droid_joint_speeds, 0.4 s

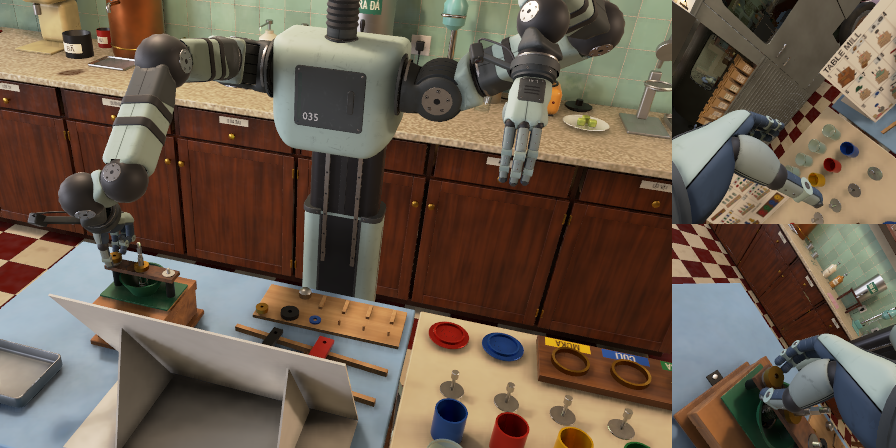R joints 110 4 9 64 69 -74 109, 465 -303 161, -1 -1 -100, -98 -19 1, 32, tips 13 17 105, 20 62 105, 5 62 105, -8 34 55. L joints 170 61 47 110 79 -17 -47, 438 344 444, 0 0 -100, -100 0 0, 81, tips 13 10 103, 18 -89 104, 3 -89 105, -11 -90 102. Torso joints 814. Base. Camera 1241 282 776, -84 -19 -51, -25 97 6

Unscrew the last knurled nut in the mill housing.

[-0.07, 0.31, 0.20, -0.21, 0.02, -0.29, 0.78, 0.60, 0.000, 0.000, 0.000, 0.000, 0.000, 0.000, 0.000, 0.000, 0.000, 0.000, 0.000, 0.000, 0.00, 0.01, -0.01, 0.00, 0.00, 0.01, -0.01, 0.00, 0.000, 0.000, 0.000, 0.000, 0.000, 0.000, 0.000, 0.000, 0.000, 0.000, 0.000, 0.000, 0.003, 0.000, 0.000, 0.000]
